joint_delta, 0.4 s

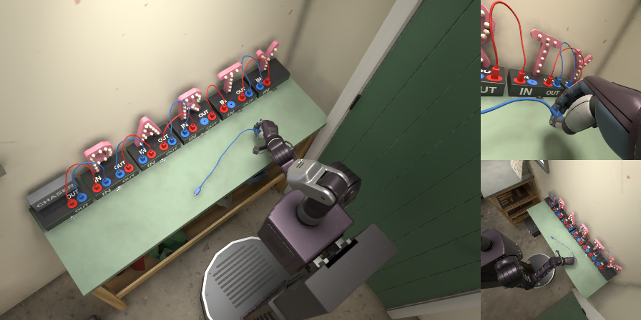R joints -12 7 1 130 -19 -62 50, 436 -231 928, 50 5 -87, 69 -63 35, 8, tips 12 28 104, 20 46 106, 6 50 105, -9 35 47, -18 35 43. Torso joints 743. Base. Camera -18 399 2285, 26 -34 -90, -62 -78 11

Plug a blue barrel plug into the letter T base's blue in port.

R536502474438410547745492t501513496i499493497m500494498r500500500l501499501 B500500500
